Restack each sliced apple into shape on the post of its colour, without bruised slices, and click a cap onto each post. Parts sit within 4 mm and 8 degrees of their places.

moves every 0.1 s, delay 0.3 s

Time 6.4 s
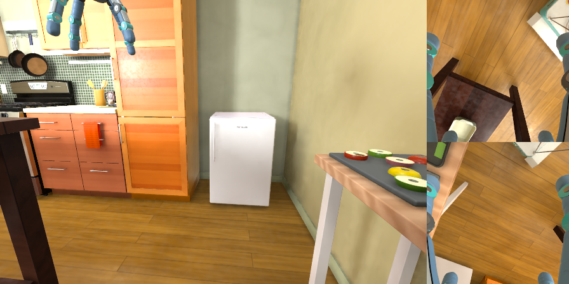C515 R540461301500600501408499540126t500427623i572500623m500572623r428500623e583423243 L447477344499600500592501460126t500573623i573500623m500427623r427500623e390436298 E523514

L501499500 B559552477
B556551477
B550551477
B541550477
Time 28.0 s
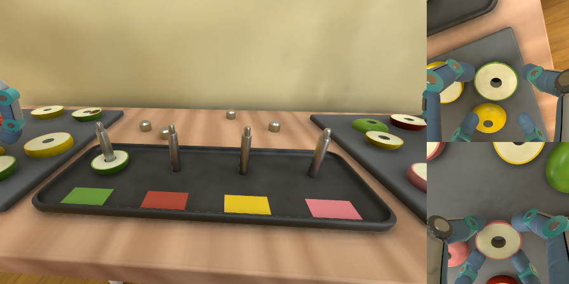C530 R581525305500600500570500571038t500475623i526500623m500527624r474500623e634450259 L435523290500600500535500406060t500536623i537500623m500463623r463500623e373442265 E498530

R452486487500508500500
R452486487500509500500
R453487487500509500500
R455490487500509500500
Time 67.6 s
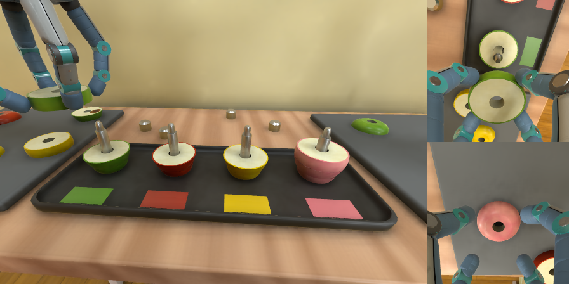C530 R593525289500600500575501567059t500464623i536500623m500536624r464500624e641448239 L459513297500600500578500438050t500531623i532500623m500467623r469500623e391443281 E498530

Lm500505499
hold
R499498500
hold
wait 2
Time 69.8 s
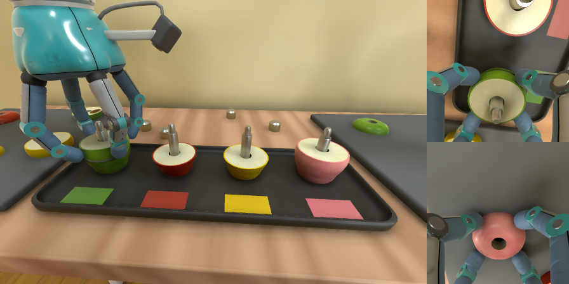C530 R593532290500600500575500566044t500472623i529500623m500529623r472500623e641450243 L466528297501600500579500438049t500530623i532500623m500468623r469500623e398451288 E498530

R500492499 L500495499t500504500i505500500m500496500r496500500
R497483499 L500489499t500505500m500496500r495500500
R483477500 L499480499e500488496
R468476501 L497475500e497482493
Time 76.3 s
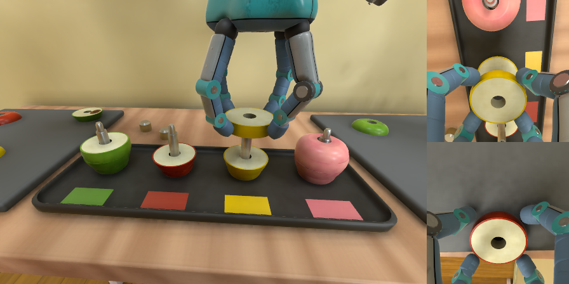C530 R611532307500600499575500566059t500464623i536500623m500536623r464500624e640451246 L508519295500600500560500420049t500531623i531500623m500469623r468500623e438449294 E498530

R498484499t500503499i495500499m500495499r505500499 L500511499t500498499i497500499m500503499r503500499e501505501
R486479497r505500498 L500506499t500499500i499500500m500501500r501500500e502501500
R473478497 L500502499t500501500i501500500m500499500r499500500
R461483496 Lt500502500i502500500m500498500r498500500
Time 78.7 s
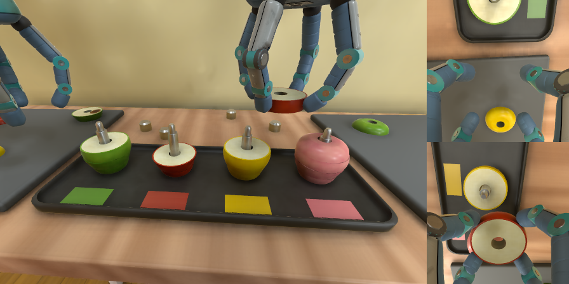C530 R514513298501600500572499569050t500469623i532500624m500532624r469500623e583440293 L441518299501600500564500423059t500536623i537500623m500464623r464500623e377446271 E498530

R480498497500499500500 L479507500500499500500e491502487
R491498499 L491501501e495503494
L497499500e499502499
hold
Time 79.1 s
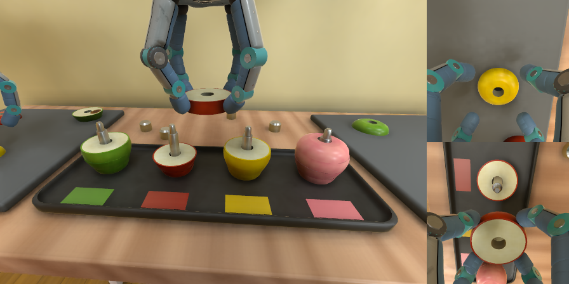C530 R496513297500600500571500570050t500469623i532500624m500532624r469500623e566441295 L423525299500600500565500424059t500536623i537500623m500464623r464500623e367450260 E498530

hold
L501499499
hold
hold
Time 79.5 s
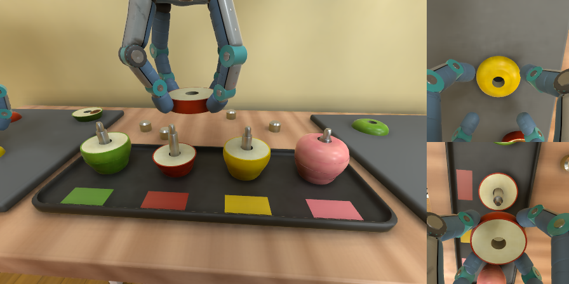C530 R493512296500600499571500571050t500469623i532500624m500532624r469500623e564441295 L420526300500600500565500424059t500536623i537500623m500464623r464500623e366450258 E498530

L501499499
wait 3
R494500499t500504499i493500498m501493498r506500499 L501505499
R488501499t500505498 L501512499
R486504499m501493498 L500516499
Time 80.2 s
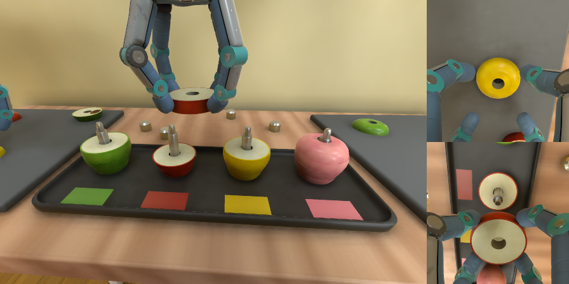C530 R493513297500600499571500571050t500469623i532500624m500532624r469500623e564441295 L420526300500600500565500424059t500536623i537500623m500464623r464500623e366450259 E498530

R487506499i493500498m501493498r507500498 L500515499t500495500i495500500m500504500r504500500
R492509499m501493498 L500510499i494500500m500505500r505500500
R497510499m501493498 L500504499t500494500m500505500r505500500
R500512499 Lt500494500i494500500m500505500r505500500
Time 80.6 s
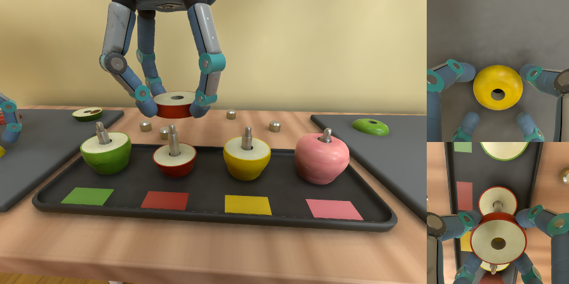C530 R489514296500600499571500571049t500470623i531500623m500532623r469500624e560443295 L421532299500600500565500424058t500536623i537500623m500464623r464500623e366452260 E498530

R500512499 Lt500494500i494500500m500505500
R500514499 Lt500497500i494500500m500505500r505500500
R500515499 Lt500500499i499500499m500499500r505500500
R500514499e497505501 Lt500497499i497500499m500502500r501500500
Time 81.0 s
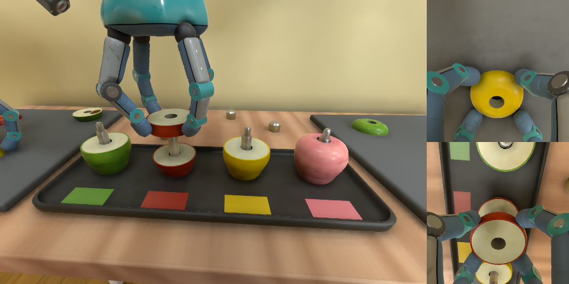C530 R487520297500600499571500570049t500469623i531500623m500531623r469500623e557446296 L421533300500600500565500424047t500529624i530500623m500469623r468500623e366454261 E498530

R500511499t500503500i495500499m501495499r505500499 Lt500493498i492500497m500507498r505500498
R500506500t500501500i498500500m500498500r502500500 Li491500497m500508498r506500498
R500502500t500499500i501500500m500501500r499500500 Li491500498
R500500500t500498500i502500500m500502500r498500500 L500501499i492500498
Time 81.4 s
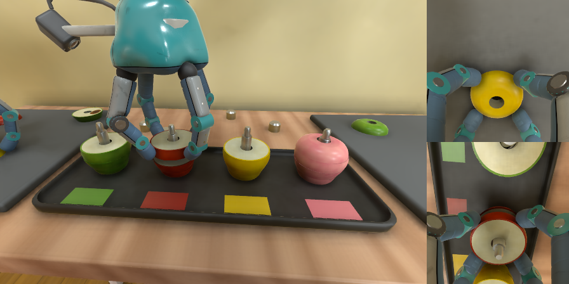C530 R487526296500600499571500571049t500469623i531500623m500531623r469500623e556449296 L421533300500600500565500424046t500528623i530500623m500469623r471500623e366454261 E498530

R500498499t500497500i503500500m500503500r497500500 L500500499
R500492499t500496500i504500500m500504500r496500500 L500494499
R501483500t500495500i505500500m500504500r495500500 L502487499
R506471502 L511478498
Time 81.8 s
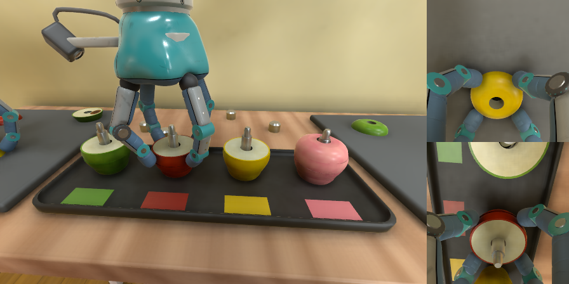C530 R487528297500600500571500570052t500467623i533500623m500533623r468500624e556450297 L421534300500600500565500424044t500527623i528500623m500470623r471500623e366454261 E498530

R515465504t500500499i500500499m500500499r499500500 L523473497
R529474509t500501500i499500500m500499500 L535475498
R542487513500501500500 L542479498e524488525
R549495515 L546481497500501500500
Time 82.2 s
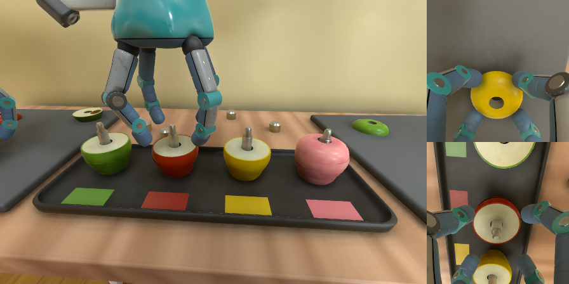C530 R489519297500600500571500571061t500463623i537500623m500537623r463500624e558446296 L424527299500600500565500424044t500527623i528500623m500470623r471500623e367452261 E498530

R550498515500501500500e546496494 L547482496
R548501515 L546485497500501500500
R548504515500501500500 L547489497500502499500
R548507515 L548493497
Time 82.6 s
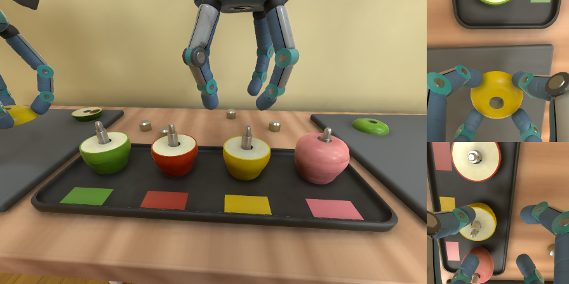C530 R508513303500600500572500570059t500464623i536500623m500536623r464500624e575442295 L442518298500600500564500424044t500527623i528500623m500470623r471500623e376447270 E498530

R548508515500501500500 L549496497500501500500e543496524
R547509515 L548497496500501500500e545496521
R548509515500501499500 L548498496500502500500e545499518
R547509515 L548498497e545500515
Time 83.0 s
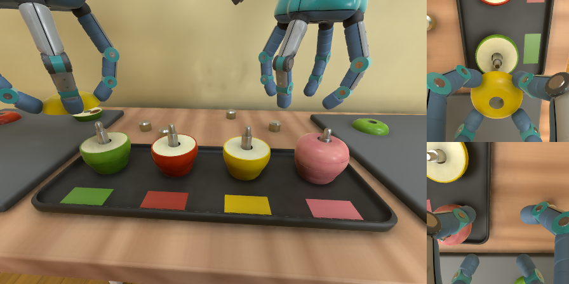C530 R529516310499600500573500569059t500464623i536500623m500536623r464500624e594443291 L463515298500600500563500422044t500527623i528500623m500470623r471500623e392445282 E498530

R546509515500501500500 L548497497500501499500
R545509514 L545497497500501499500
R541508512500501500500 L539498497500501500500
R530505509 L529498498500501500500
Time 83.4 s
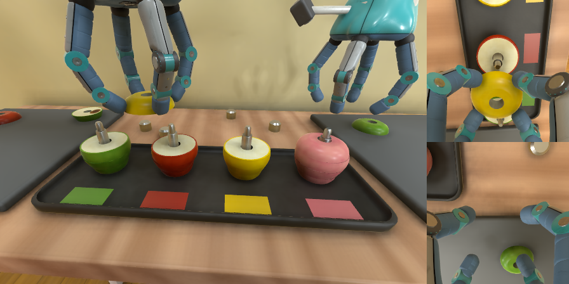C530 R550521317500600500573500568059t500464623i536500623m500536623r464500624e609447284 L484514297500600500561500421044t500527623i528500623m500470623r471500623e412444290 E498530

R519503506501501500500 L519498498
R509501503 L509498498500501499500
hold
hold
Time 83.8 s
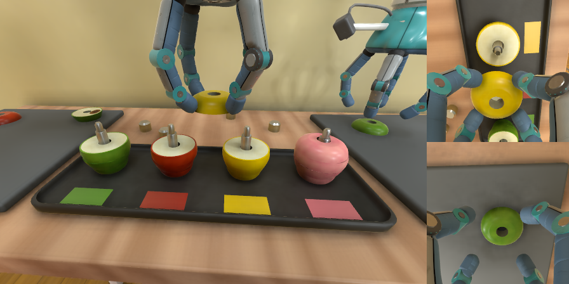C530 R566524322500600500574501567059t500464623i536500623m500536623r464500624e619450278 L500514296500600500560500420044t500527623i528500623m500470623r471500623e428445293 E498530

R499498499 L499499500
hold
Li493499498m500508498r506499498
hold
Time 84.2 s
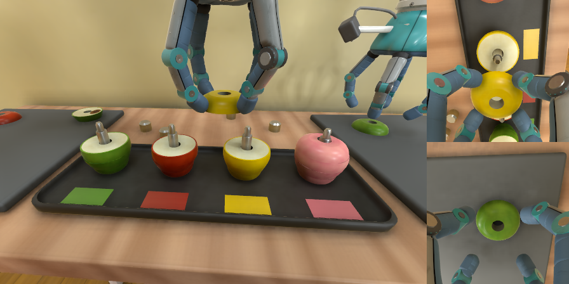C530 R567525323500600500575500566059t500464623i536500623m500536623r464500624e620451277 L501514296501600500560499420044t500527623i528500623m500470623r471500623e431445293 E498530

L499499499
Li492499498r506499499
hold
Li492499498r506499499
L500498499i493499498r506499498
R500502499 L503499499i493499498r506499498
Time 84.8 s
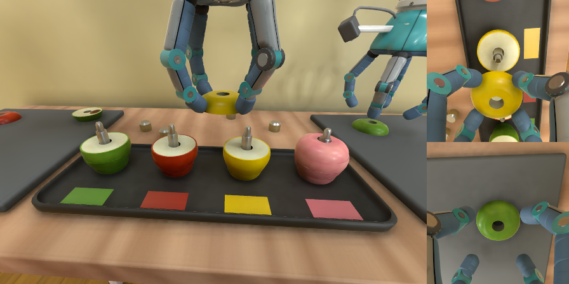C530 R567525322500600500575500566059t500464623i536500623m500536623r464500624e620451277 L501514296501600500560499420043t500527623i528500623m500470623r471500623e430445293 E498530

R500508499e497501503 L510500497i493499498r506499498
R500514499 L515502496i492499498r506499498
R500515499 L515505496i492499498r506499498
R500513498t500505500i495500500m500495500r506500500 L511508497i492499498r506499498
R500507499 L506510498i492499498r506499499
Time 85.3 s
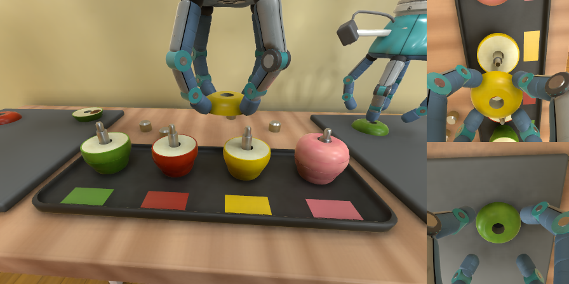C530 R567527322500600500575500567059t500464623i536500623m500536623r464500624e620451277 L503514295501600500560499420043t500527623i528500623m500470623r471500623e432445293 E498530

R500502499t500505500i495500500m500495500r506500500 L502511499i492499498r506499499
Rt500505500i495500500m500495500r506500500 L500511499i492499498r506499499
Rt500505500i495500500m500495500r506500500 L500512499i493499498r506499498
R500500499499500500500t500505500i495500500m500495500r506500500 L500514499i493499498r506499498
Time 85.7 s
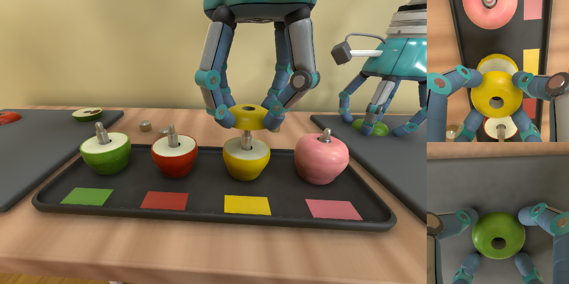C530 R567532322500600500575500566054t500466623i534500623m500534623r466500624e619453278 L507517295500600500560500420043t500527623i528500623m500470623r471500623e437448293 E498530

Rt500502499i497500499m500497499r503500499 L500511500t500497499i496499499m500504499r503499499
R500501499t500505498i492500497m500492497r508500497 L500506500t500499500i499500500m500501500r500500501
L500497499t500502500i502500500m500498500r498500500
Ri493500498m500493498 L500487499t500503500i503500500m500497500r497500500
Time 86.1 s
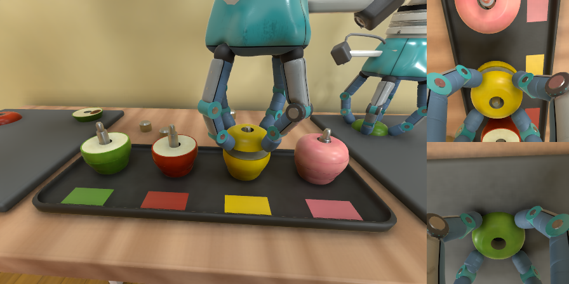C530 R567532323500600500575500566045t500471624i530500624m500530624r471500624e619453279 L507524294500600500560499420043t500527623i528500623m500470623r471500623e438451294 E498530

L493479502t500504500i504500500m500496500r496500500
L481473506t500508500i507500500m500494500r493500500
R500495499 L467477510i505500500m500497500r495500500e468484496
R500487499 L456488514r497500500
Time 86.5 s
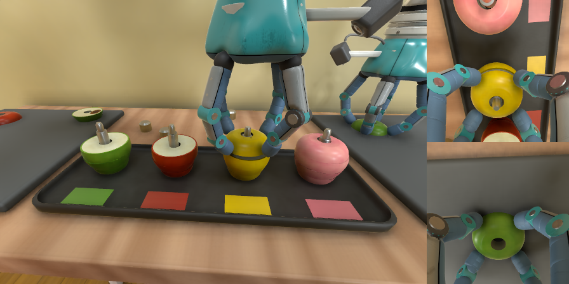C530 R567532323500600500575500566044t500472623i529500623m500529623r472500623e619453279 L507523295500600500560499420047t500529624i530500624m500468623r470500623e438451294 E498530

R490479497 L450495516501499501500
R474476493 L448498516
R459478489 L449499517500499500500
R452483486500499499500e472488517 L449499517
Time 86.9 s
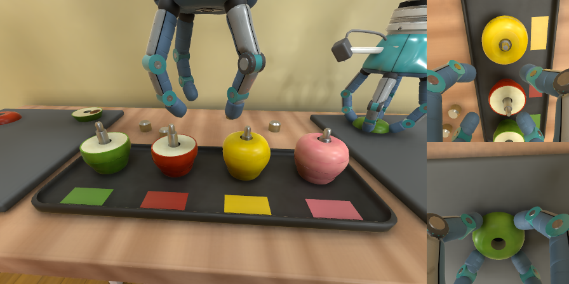C530 R567530322500600500575500566044t500472623i529500623m500529623r472500623e619452278 L494515299501600500560499420059t500536624i536500624m500464623r464500623e424445293 E498530

R448487485500498500500e466489519 L449500517500499500500
R447488485500497500500 L449501516
R448487486500497500500 L449502516500499501500e465503482
R448487486500497500500 L449505516e468503481
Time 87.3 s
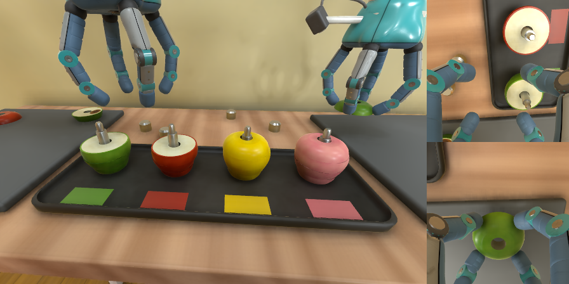C530 R551522318500600500574500567044t500472623i529500623m500529623r472500623e611448283 L472515307501600500561500421059t500537624i536500624m500464623r464500623e404446288 E498530

R448488486500496501500 L450507516501499500500e471504481
R448489486500497501500 L450508516501498500500
R447491486501497500500 L450507517
R446494485501497500500 L449507516
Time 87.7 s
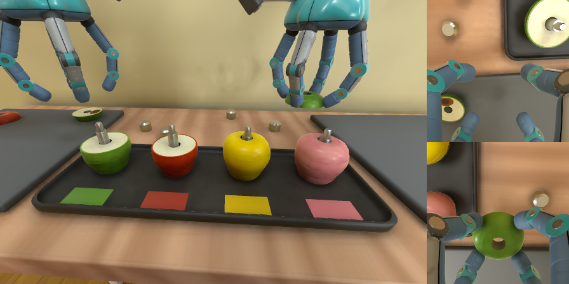C530 R528517312500600500571500570044t500472623i529500623m500529623r472500623e594444291 L449517314500600500562500421059t500537624i536500624m500464623r464500623e388448280 E498530

R446496485500497500500 L449507516500499501500
R447497486500496500500e449501500 L450507516
R448497486500496501500e450500496 L452507516500499500500
R450497486500497501500 L454507515501499500500
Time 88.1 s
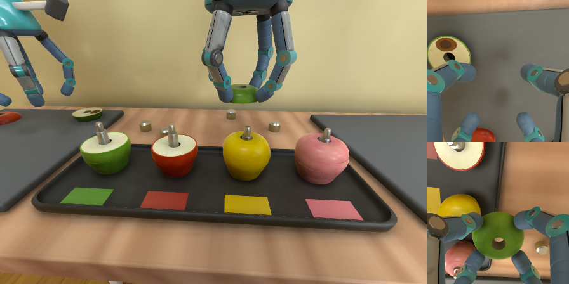C530 R504514307500600500568500574044t500472623i529500623m500529623r472500623e574443295 L427521321501600500563500422059t500537624i536500624m500464623r464500623e377451273 E498530

R458497488501497500500 L461506512501499500500
R471497492501497500500 L473503508
R484498495 L485501504500499501500
R494499497 L495499502
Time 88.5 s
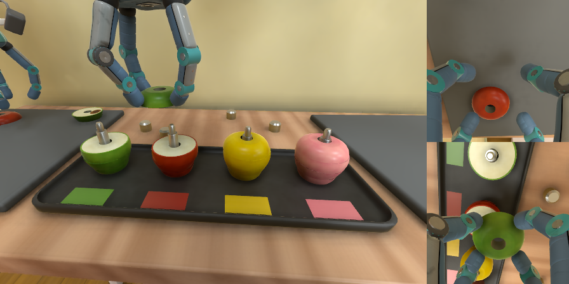C530 R481513301500600499564500577044t500472623i529500623m500529623r472500623e552444294 L406524329500600500564500424059t500537624i536500624m500464623r464500623e371455268 E498530

hold
hold
hold
hold
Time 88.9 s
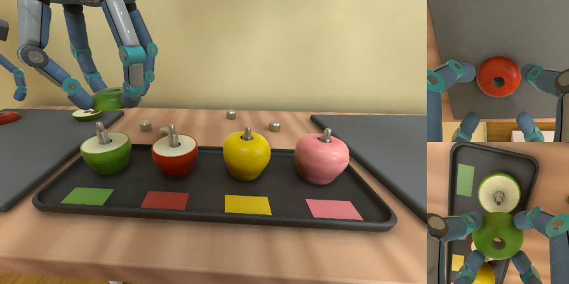C530 R473513298500600500562500579044t500472623i529500623m500529623r472500623e544446292 L398526331500600500565500424059t500537624i536500624m500464623r464500623e370456267 E498530

hold
L501498498
hold
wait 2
R495500498 L500505499
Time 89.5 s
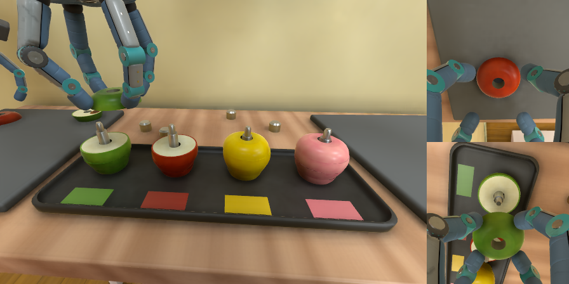C530 R473513298500600500562500579044t500472623i529500623m500529623r472500623e544445292 L398526331500600500565500424059t500537624i536500624m500464623r464500623e370456267 E498530

R489501498 L501512499
R486504498 L501516499
R487506498 L500516499t500495500i495500500m500504500r504500500
R492509498 L500510499t500494500i494500500m500505500r505500500
R497511498 L500504499t500494500i494500500m500505500r505500500
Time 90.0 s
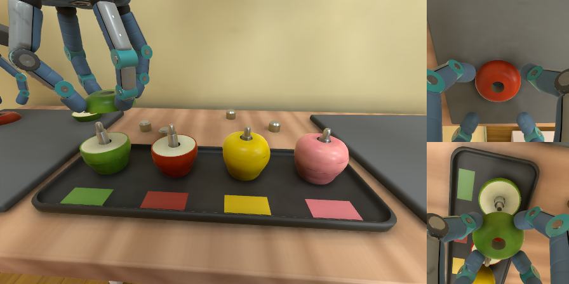C530 R470513298500600500562500579044t500472623i529500623m500529623r472500623e541446292 L399528331500600500565500424059t500537624i536500624m500464623r464500623e370457267 E498530

R500512499 Lt500494500i494500500m500505500r505500500
R500512499 Lt500494500i494500500m500505500r505500500
R499513499 Lt500494500i494500500m500505500r505500500
R500513499t500504499i495500499m500495499r505500499 Lt500499499i499500499m500500499r505500500
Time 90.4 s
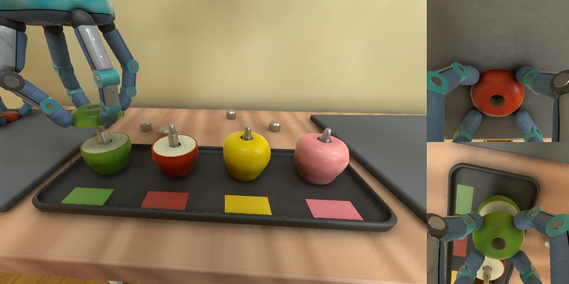C530 R467517298500600500562500579044t500472623i529500623m500529623r472500623e537450291 L398533331500600500565500424050t500531624i531500624m500468623r467500623e370459268 E498530

R500509500t500501500i498500500m500498500r502500500 L500501499t500496498i494500498m500505498r504500499
Rt500499500i501500500m500501500r499500500 Lt500493497i491500496m500509497r507500497
R500495499t500498500i502500500m500502500r498500500 Li491500497r507500498
R501488499t500496500i503500500m500503500r497500500 Lm500508498
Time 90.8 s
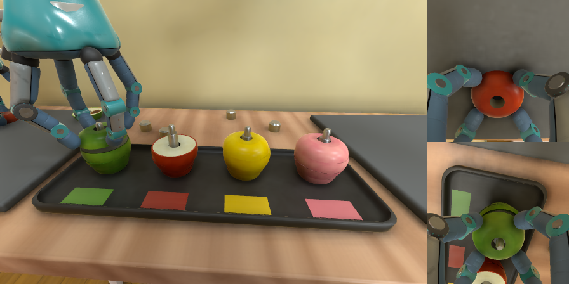C530 R467524298500600500562500579044t500472623i529500623m500529623r472500623e537453292 L399533331500600500565500424045t500528624i529500624m500470624r470500624e370459268 E498530

R504479500t500496500i504500500m500504500r496500500e504487499
R509474499t500494500i505500500m500505500r493500500e511482500 L500499500e501497499
R521477498500501500500e522482504 L500492500e502494499
R533483497i503500500m500503500e533483506 L503485498
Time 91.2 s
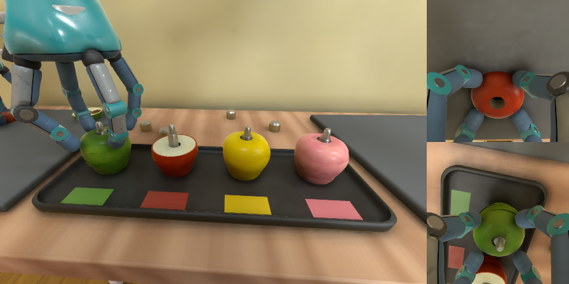C530 R467522298500600500562500579048t500470623i531500623m500531623r470500624e537453292 L398533331500600500565500424044t500527623i528500623m500471623r471500623e370459268 E498530

R540489496499502500500 L515478493
R542493495499503500500 L528476488
R542496495500503500500 L538481483
R542496496500503500500 L544487480500499499500
